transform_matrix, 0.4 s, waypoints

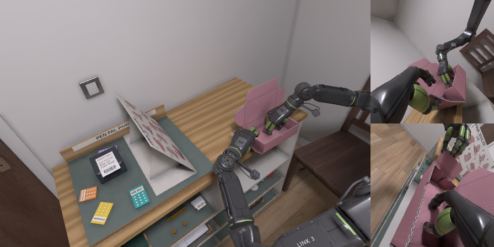R 515 -22 19, 17 -4 -98, 17 99 -1, 39, tips 15 19 124, 24 73 125, 7 74 126, -10 40 66, -22 39 60. L 470 175 107, 33 -64 -69, -19 67 -71, 42, tips 15 -17 124, 24 -74 125, 7 -74 125, -10 -40 66, -21 -39 59. Base. Camera 29 669 785, 68 -32 -66, -51 -85 -12
right matrix: -0.971 0.168 0.172 0.515 0.165 0.986 -0.035 -0.022 -0.176 -0.006 -0.984 0.019; gripper: 0.039; thumb: 0.015 0.019 0.124; index: 0.024 0.073 0.125; middle: 0.007 0.074 0.126; ring: -0.010 0.040 0.066; little: -0.022 0.039 0.060
left matrix: -0.924 -0.191 0.332 0.470 -0.370 0.673 -0.641 0.175 -0.101 -0.715 -0.692 0.107; gripper: 0.042; thumb: 0.015 -0.017 0.124; index: 0.024 -0.074 0.125; middle: 0.007 -0.074 0.125; ring: -0.010 -0.040 0.066; little: -0.021 -0.039 0.059
base: 0.000 0.000 0.000

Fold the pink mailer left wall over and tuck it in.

right matrix: -0.971 0.170 0.167 0.514 0.163 0.985 -0.054 -0.023 -0.174 -0.025 -0.984 0.011; gripper: 0.046; thumb: 0.015 0.020 0.124; index: 0.025 0.086 0.126; ring: -0.010 0.040 0.067; little: -0.021 0.039 0.060
left matrix: -0.906 -0.237 0.350 0.472 -0.408 0.704 -0.581 0.115 -0.109 -0.670 -0.735 0.132; gripper: 0.038; thumb: 0.015 -0.021 0.124; ring: -0.010 -0.040 0.065
